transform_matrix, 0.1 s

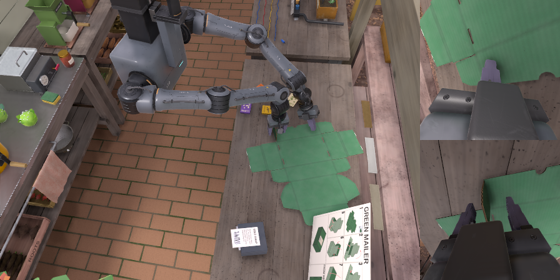R 573 68 54, 2 1 -100, 85 53 2, 63. L 740 175 17, 47 -24 -85, -87 0 -49, 0. Base. Camera 717 -830 1408, -28 46 -85, 92 39 -9
right matrix: -0.529 0.848 0.016 0.573 0.849 0.529 0.015 0.068 0.004 0.021 -1.000 0.054; gripper: 0.063
left matrix: -0.113 -0.873 0.474 0.740 -0.971 -0.005 -0.240 0.175 0.212 -0.487 -0.847 0.017; gripper: 0.000
base: 0.000 0.000 0.000

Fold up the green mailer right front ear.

right matrix: -0.528 0.850 -0.004 0.566 0.850 0.528 -0.001 0.064 0.001 -0.004 -1.000 0.052; gripper: 0.030
left matrix: -0.112 -0.881 0.459 0.734 -0.970 -0.004 -0.243 0.174 0.216 -0.472 -0.855 0.007
